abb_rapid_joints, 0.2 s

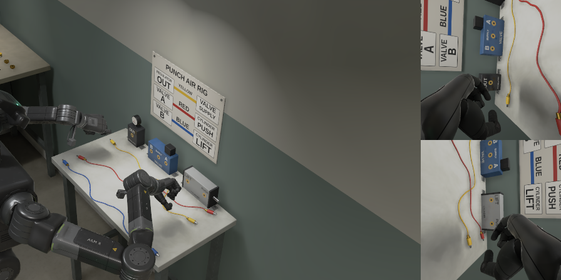R joints 74 55 -67 118 37 -73 9, 551 -255 116, 39 -48 -79, 77 63 0, 11, tips 18 29 106, 18 65 107, 6 44 74, -10 40 66, -21 39 60. L joints 66 51 -56 118 33 -81 8, 549 260 115, 35 50 -79, -83 56 0, 10, tips 17 -29 106, 18 -65 108, 7 -43 74, -10 -40 66, -22 -39 60. Torso joints 223. Base. Camera -330 -1275 1400, 57 57 -59, 75 -65 10
T_ROB_R: MoveAbsJ [74.4,55.5,-66.9,117.7,37.2,-73.3,9.2], vmax, fine, tool0;
T_ROB_R: g_MoveTo 10.6;
T_ROB_R: Set_thumb [17.8,28.6,105.9];
T_ROB_R: Set_index [17.8,64.8,107.2];
T_ROB_R: Set_middle [6.2,43.5,74.0];
T_ROB_R: Set_ring [-9.9,40.0,66.0];
T_ROB_R: Set_little [-21.4,38.9,59.7];
T_ROB_L: MoveAbsJ [65.5,51.4,-55.5,117.5,32.9,-81.2,7.9], vmax, fine, tool0;
T_ROB_L: g_MoveTo 10.4;
T_ROB_L: Set_thumb [17.1,-28.8,106.3];
T_ROB_L: Set_index [17.7,-65.2,107.5];
T_ROB_L: Set_middle [6.6,-43.4,74.4];
T_ROB_L: Set_ring [-9.9,-40.1,66.1];
T_ROB_L: Set_little [-21.6,-39.0,59.9];
Set_torso [222.8];
Set_base [0.0,0.0,0.0];

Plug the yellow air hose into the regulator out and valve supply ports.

T_ROB_R: MoveAbsJ [73.0,49.3,-68.3,109.0,30.9,-75.6,13.9], vmax, fine, tool0;
T_ROB_R: g_MoveTo 10.7;
T_ROB_R: Set_thumb [17.9,28.5,105.9];
T_ROB_R: Set_index [17.8,64.9,107.2];
T_ROB_R: Set_middle [6.1,43.6,73.5];
T_ROB_R: Set_ring [-9.9,40.0,66.1];
T_ROB_R: Set_little [-21.0,38.9,59.0];
T_ROB_L: MoveAbsJ [66.9,43.7,-58.3,105.0,25.5,-83.6,12.3], vmax, fine, tool0;
T_ROB_L: g_MoveTo 10.6;
T_ROB_L: Set_thumb [17.2,-28.8,106.3];
T_ROB_L: Set_index [17.5,-65.5,107.7];
T_ROB_L: Set_middle [6.6,-43.4,74.5];
T_ROB_L: Set_ring [-10.0,-40.1,66.2];
T_ROB_L: Set_little [-21.1,-39.3,60.3];
Set_torso [223.7];
